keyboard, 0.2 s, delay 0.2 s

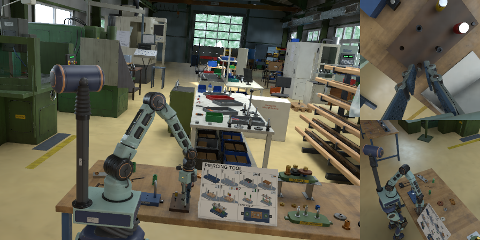R 96 848 1633, 0 100 -1, 57 0 82, 22. Base. Camera 906, 2 23 97, 100 -8 0

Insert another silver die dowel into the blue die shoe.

> a1 s1
